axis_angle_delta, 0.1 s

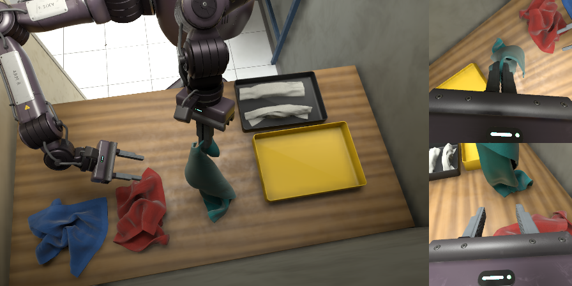R 468 -300 171, 26 83 -49, 96 -28 4, 50. L 511 -109 395, 41 -10 -91, -66 -72 -22, 3. Base. Camera 723 -164 1012, -31 11 -94, 25 97 3

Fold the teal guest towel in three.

right position: 0.0 0.2 0.1; rotation: -0.32 0.15 -0.94 1.3; gripper: 6.0
left position: 0.2 0.1 0.0; rotation: -0.77 0.25 0.59 0.1; gripper: 0.0
base: 0.0 0.0 0.0
